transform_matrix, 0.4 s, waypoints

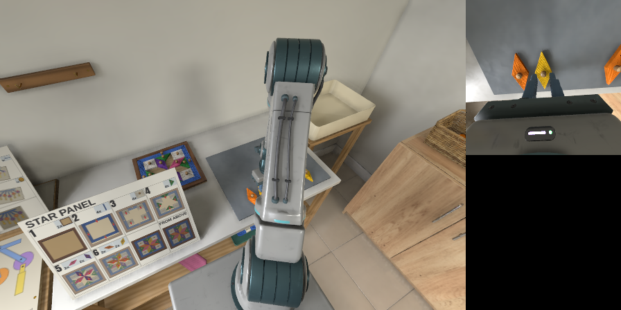R 376 -208 53, 0 -1 -100, 3 -100 1, 24. Base. Camera -5 117 798, 60 -28 -75, -43 -90 0
matrix: 1.000 0.029 -0.003 0.376 0.029 -1.000 -0.008 -0.208 -0.003 0.007 -1.000 0.053; gripper: 0.024
base: 0.000 0.000 0.000

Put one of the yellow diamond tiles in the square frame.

matrix: 1.000 0.020 -0.003 0.375 0.020 -1.000 -0.008 -0.207 -0.003 0.007 -1.000 0.032
